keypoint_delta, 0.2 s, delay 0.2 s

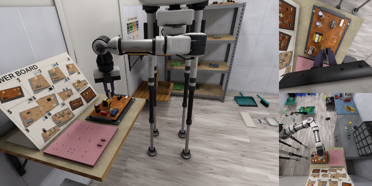R -160 341 658, -3 100 9, 97 1 23, 16. Base. Camera 437, -3 47 88, 100 6 0

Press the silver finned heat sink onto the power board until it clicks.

R513518514515500510501500489 B500500500
